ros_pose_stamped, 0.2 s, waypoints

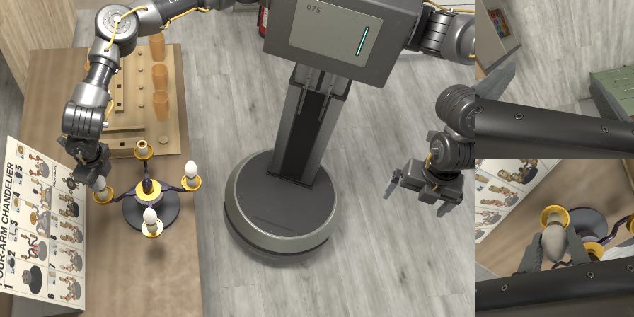R 610 -470 199, 0 -1 -100, -100 -3 0, 34. L 505 290 445, 0 0 -100, 0 100 0, 110. Base. Camera 1109 33 1369, -52 -13 -85, -34 94 6
right_pose: {position: {x: 0.6104, y: -0.4695, z: 0.1993}, orientation: {x: 0.719, y: -0.695, z: 0.001, w: 0.003}}
right_gripper: {position: 0.0336}
left_pose: {position: {x: 0.5054, y: 0.2905, z: 0.4446}, orientation: {x: 0.000, y: 1.000, z: 0.000, w: 0.000}}
left_gripper: {position: 0.1100}
base: {forward: 0.0000, left: 0.0000, turn_left: 0.000}

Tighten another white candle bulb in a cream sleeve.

right_pose: {position: {x: 0.6105, y: -0.4697, z: 0.1980}, orientation: {x: 0.518, y: -0.855, z: 0.001, w: -0.001}}
right_gripper: {position: 0.0286}
left_pose: {position: {x: 0.5059, y: 0.2910, z: 0.4443}, orientation: {x: 0.000, y: 1.000, z: 0.000, w: 0.000}}
base: {forward: 0.0002, left: -0.0001, turn_left: 0.000}
